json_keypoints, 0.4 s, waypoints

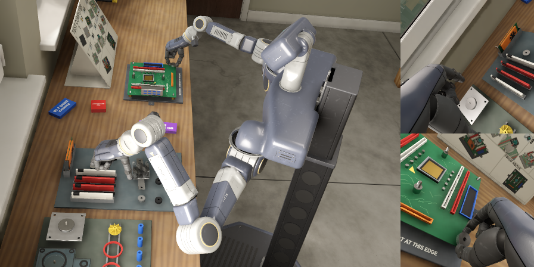R 597 -490 41, 0 0 -100, 95 32 0, 8, tips 15 30 124, 15 61 125, 6 44 72, -10 40 64, -21 39 57. L 431 395 251, 1 1 -100, -100 0 -1, 72, tips 15 13 123, 15 -106 123, 6 -43 74, -10 -40 66, -21 -39 59. Base. Camera -51 1276 1293, 19 -73 -66, -93 -35 11
{"right": {"points": [596.8, -490.5, 161.3, 583.3, -494.5, 41.3, 610.0, -485.6, 41.3], "thumb": [15.5, 29.6, 124.2], "index": [15.3, 61.4, 125.3], "middle": [6.0, 44.1, 71.6], "ring": [-9.7, 40.0, 63.5], "little": [-21.0, 39.4, 57.4]}, "left": {"points": [430.7, 394.1, 371.4, 385.3, 394.8, 251.1, 477.4, 395.0, 251.6], "thumb": [15.1, 12.6, 122.8], "index": [15.5, -105.6, 123.4], "middle": [6.2, -43.4, 74.0], "ring": [-9.7, -40.3, 65.6], "little": [-21.4, -38.8, 59.3]}, "base": [0.0, 0.0, 0.000]}

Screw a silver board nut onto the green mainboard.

{"right": {"points": [595.9, -490.2, 161.6, 586.8, -491.8, 41.6, 606.4, -487.8, 41.7], "thumb": [17.8, 58.6, 112.2], "index": [20.4, 34.4, 112.3], "middle": [6.1, 44.2, 67.1], "ring": [-9.7, 39.9, 59.0], "little": [-20.1, 39.4, 54.7]}, "left": {"points": [430.5, 394.5, 371.3, 385.0, 395.0, 251.1, 477.3, 395.3, 251.6], "thumb": [15.5, 12.4, 123.0], "index": [15.4, -106.1, 123.5], "middle": [6.3, -43.4, 74.1], "ring": [-9.7, -40.3, 65.7], "little": [-20.9, -38.9, 58.5]}, "base": [0.0, 0.1, 0.000]}
